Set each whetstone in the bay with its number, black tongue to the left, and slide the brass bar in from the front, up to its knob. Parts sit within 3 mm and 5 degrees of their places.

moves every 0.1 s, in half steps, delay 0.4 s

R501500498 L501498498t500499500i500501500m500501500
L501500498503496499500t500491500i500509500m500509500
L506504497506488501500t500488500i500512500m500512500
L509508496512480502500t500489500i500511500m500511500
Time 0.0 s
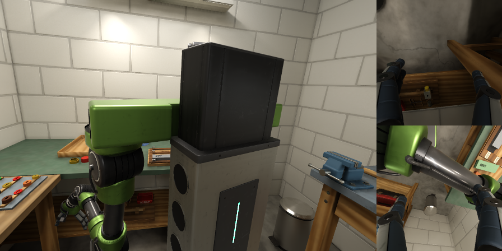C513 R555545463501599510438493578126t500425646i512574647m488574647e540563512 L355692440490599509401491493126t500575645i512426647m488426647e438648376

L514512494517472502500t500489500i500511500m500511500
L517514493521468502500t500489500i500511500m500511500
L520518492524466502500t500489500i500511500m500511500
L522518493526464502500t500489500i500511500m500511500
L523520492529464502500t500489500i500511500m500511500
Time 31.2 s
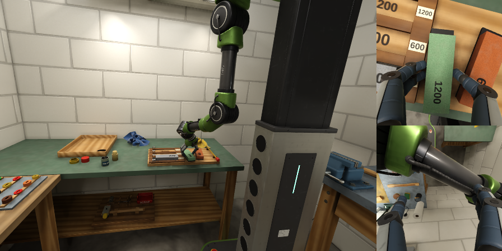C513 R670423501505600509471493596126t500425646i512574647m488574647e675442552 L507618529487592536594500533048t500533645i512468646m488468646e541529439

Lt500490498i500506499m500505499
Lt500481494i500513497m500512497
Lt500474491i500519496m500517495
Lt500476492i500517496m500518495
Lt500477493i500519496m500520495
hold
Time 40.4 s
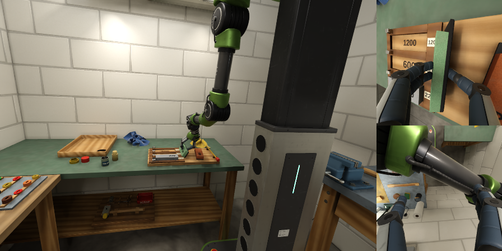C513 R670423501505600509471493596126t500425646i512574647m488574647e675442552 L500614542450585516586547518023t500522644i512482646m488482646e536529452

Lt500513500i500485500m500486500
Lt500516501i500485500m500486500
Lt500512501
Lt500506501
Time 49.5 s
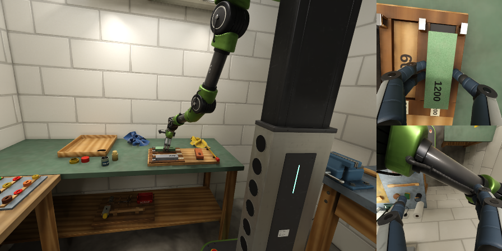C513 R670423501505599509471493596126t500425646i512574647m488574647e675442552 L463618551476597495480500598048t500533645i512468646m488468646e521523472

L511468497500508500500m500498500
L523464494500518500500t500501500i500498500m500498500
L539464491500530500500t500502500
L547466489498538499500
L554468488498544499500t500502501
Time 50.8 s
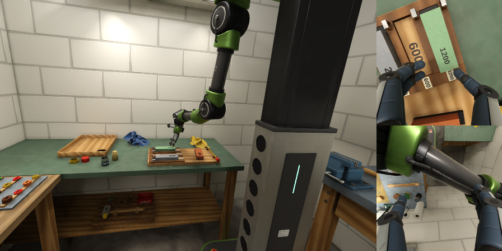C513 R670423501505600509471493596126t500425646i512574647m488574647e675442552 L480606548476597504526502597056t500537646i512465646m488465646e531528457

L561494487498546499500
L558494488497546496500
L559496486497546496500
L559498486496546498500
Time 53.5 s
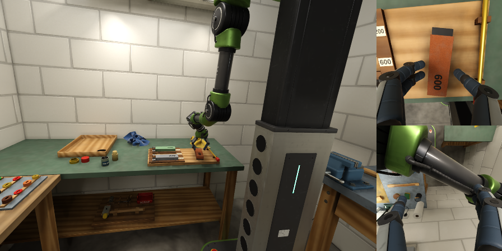C513 R671423501505600509471493596126t500425646i512574647m488574647e675442552 L526611540496598517600504505056t500537646i512465646m488465646e536529451

Lt500500501i500501500m500501500
hold
Lt500497500i500503500m500503500
Lt500486496i500510498m500510498
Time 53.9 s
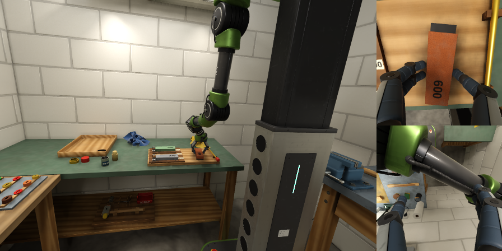C513 R670423501505600509471493596126t500425646i512574647m488574647e675442552 L526617540496598518600503505050t500534645i512467646m488467646e535528453

Lt500478493i500517496m500517496
Lt500476492i500518495m500518495
Li500519495m500519495
Lt500477493
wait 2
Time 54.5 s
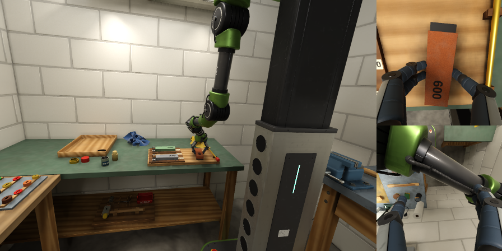C513 R671423501505600509471493596126t500425646i512574647m488574647e675442552 L526618539496598518600503505045t500531645i512469646m488469646e535528453

hold
L498488499
L498476499500498500500
L489468499500490500500
L480466496498480499500
L465464493499468497500
L456464493499460497500
L450468492499456497500
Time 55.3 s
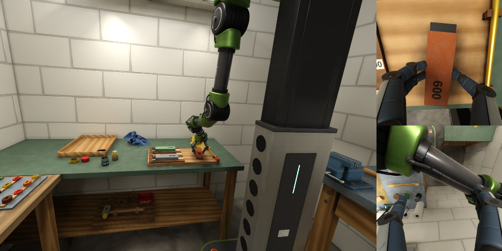C513 R670423501505600509471493596126t500425646i512574647m488574647e675442552 L526616540496598518600503505044t500530645i512469646m488469646e535529453

L445472493499454497500
L443476492498452499500
L441478491500452500500
L444482490500452500500
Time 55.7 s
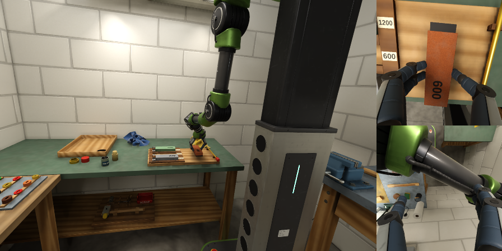C513 R671423501505600509471493596126t500425646i512574647m488574647e675442552 L521611539495599516598502521044t500530645i512469646m488469646e536529449

L442484490500452500500
L442486490499452497500
L442488490499452497500
L444490490498452499500
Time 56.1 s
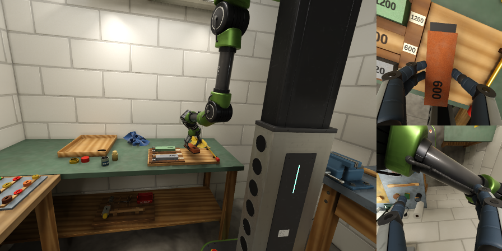C513 R670423501505600509471493596126t500425646i512574647m488574647e675442552 L511607538492599513588501547044t500530645i512469646m488469646e537529447

L443492488500452500500
L444492486500452500500
L445494484500452500500
L445498484498452499500
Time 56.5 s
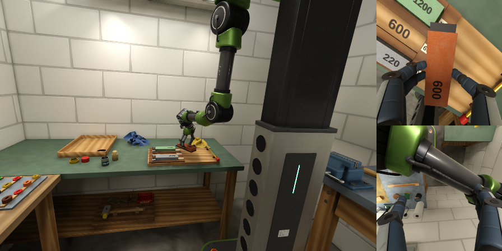C513 R670423501505600509471493596126t500425646i512574647m488574647e675442552 L501605536490599510571500571044t500530645i512469646m488469646e537529446

L442502485498452499500
L442506485498452499500
L441508487498452499500
L441512487500452500500
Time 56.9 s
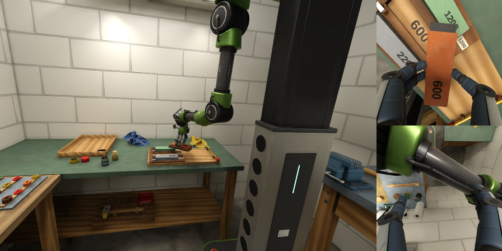C513 R670423501505600509471493596126t500425646i512574647m488574647e675442552 L491604534488599506548500588044t500530645i512469646m488469646e537529446

L442516490499452497500
L445520493499452497500
L448522500499454497500
L456524506500462500500
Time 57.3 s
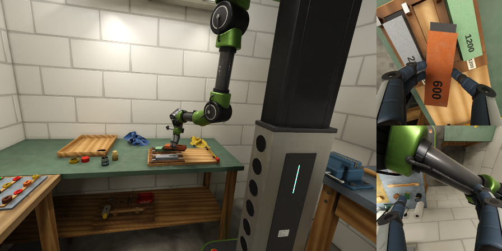C513 R670423501505600509471493596126t500425646i512574647m488574647e675442552 L482605532488599501520501598044t500530645i512469646m488469646e536529447

L463522510500474500500
L477514508500486500500
hold
hold
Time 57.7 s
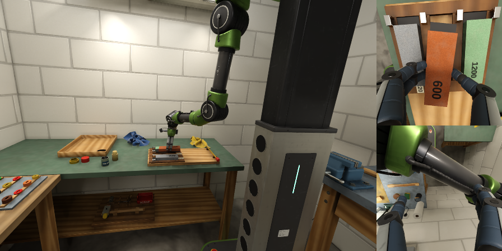C513 R670423501505600509471493596126t500425646i512574647m488574647e675442552 L472609531490599497491502600044t500530645i512469646m488469646e532528451

hold
hold
L500504500
L500510500501500503500
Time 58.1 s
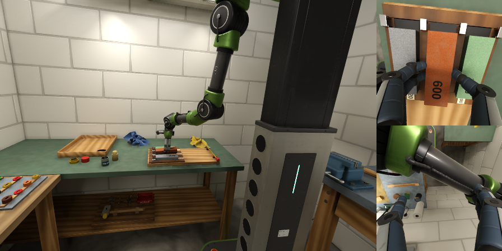C513 R670423501505600509471493596126t500425646i512574647m488574647e675442552 L467613533491600496479502598044t500530645i512469646m488469646e529528455

L499512497
L499508493
L498506492499500502500
L497506494498500504500
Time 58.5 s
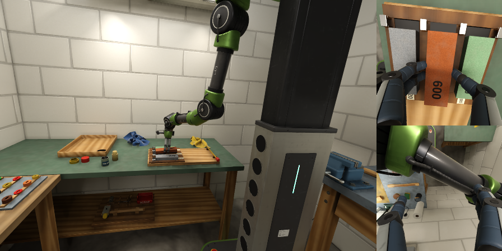C513 R670423501505599509471493596126t500425646i512574647m488574647e675442552 L467613533491599496480502598044t500530645i512469646m488469646e528528455

L496508498496500507500
L500508500495500509500
L502508501495500509500
L502506501496500507500
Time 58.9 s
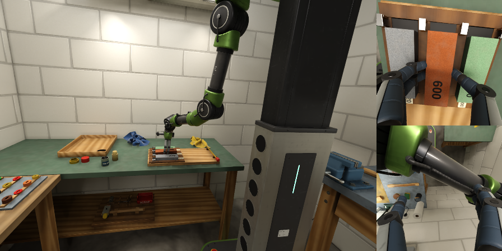C513 R670423501505600509471493596126t500425646i512574647m488574647e675442552 L466615532489599496480502598044t500530645i512469646m488469646e528528456

L503504499
Lt500478494i500520495m500520495
hold
hold
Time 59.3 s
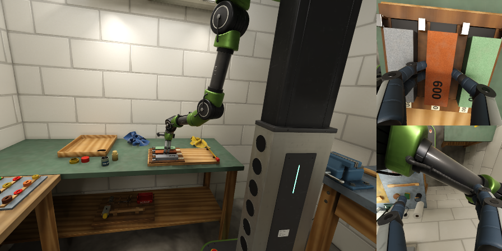C513 R671423501505600509471493596126t500425646i512574647m488574647e675442552 L466617532485599494480503598044t500530645i512469646m488469646e528528456

L501500498t500489497i500510498m500510498
Lt500499500i500499500m500499500
Lt500501500i500498500m500498500
Lt500502500i500497500m500497500
Lt500502500i500498500m500498500
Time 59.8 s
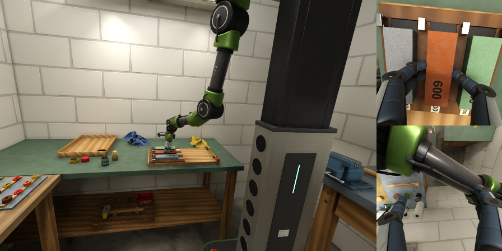C513 R670423501505599509471493596126t500425646i512574647m488574647e675442552 L467618532483598493479504598046t500531645i512469646m488469646e528528457

hold
L499494497
L499484497t500501500
L508472498500506500500t500502500m500499500
L525466500504516497500
L544464503506528494500t500492500i500508500m500508500
L559466504507538490500t500489501i500511501m500512501
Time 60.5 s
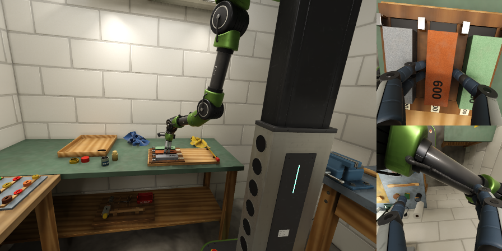C513 R670423501505600509471493596126t500425646i512574647m488574647e675442552 L467617532484598493479504598051t500534645i512466646m488466646e528528457

L571470504506544489500t500489500i500511500
L580472502507546488500t500489500i500511500m500512500
L584476504507546488500t500497499i500503499m500503499
L587478503507546488500t500490497i500508498m500508497
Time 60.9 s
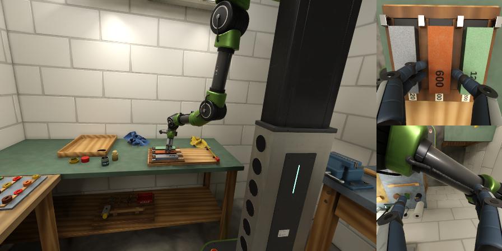C513 R670423501505600509471493596126t500425646i512574647m488574647e675442552 L471612533485599496490502599046t500532645i512469646m488469646e531528453

L587482503507546488500t500497500i500504500m500504500
L587486503508546486500t500493498i500506499m500506499
L587490503508546486500t500501502i500500501m500500501
L586492505508546486500t500497499i500503499m500503499
